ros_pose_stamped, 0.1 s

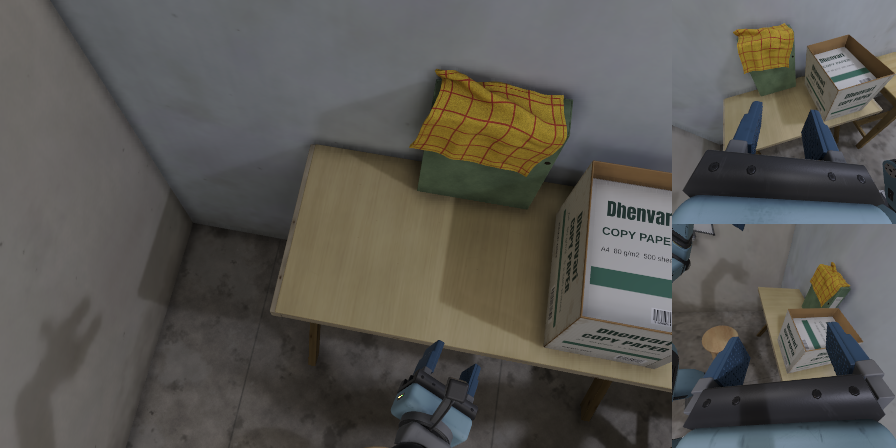R 385 -52 508, 33 91 -26, 89 -21 40, 94. L 391 500 496, 91 -21 -36, -32 -90 -28, 50. Camera 205 585 1459, 35 11 -93, 20 -98 -4
right_pose: {position: {x: 0.3848, y: -0.0521, z: 0.5084}, orientation: {x: -0.537, y: -0.584, z: -0.562, w: 0.234}}
right_gripper: {position: 0.0940}
left_pose: {position: {x: 0.3907, y: 0.4997, z: 0.4962}, orientation: {x: -0.796, y: 0.218, z: -0.564, w: 0.020}}
left_gripper: {position: 0.0500}

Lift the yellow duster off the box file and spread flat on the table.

right_pose: {position: {x: 0.3850, y: -0.0522, z: 0.5083}, orientation: {x: -0.537, y: -0.584, z: -0.562, w: 0.234}}
left_pose: {position: {x: 0.4406, y: 0.5045, z: 0.4893}, orientation: {x: -0.807, y: 0.184, z: -0.560, w: 0.023}}
